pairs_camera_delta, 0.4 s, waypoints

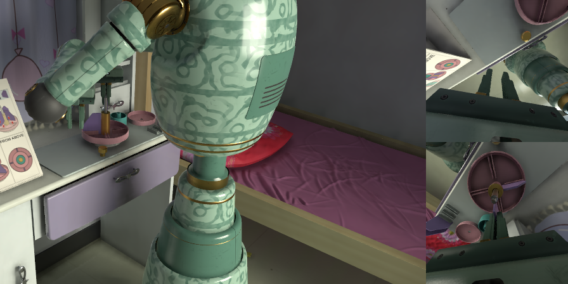R -373 -144 1635, -9 90 43, -93 7 -35, 3. L -406 -53 1386, -10 90 43, 98 2 18, 22. Base. Camera 752, 11 -90 -43

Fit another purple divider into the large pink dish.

R: position x=-9 y=+11 z=+3 rotation rx=+0.0 ry=+0.6 rz=+0.8 grip=-3 | L: position x=+0 y=+0 z=+0 | base forward=+0 left=+0 turn_left=+0.0
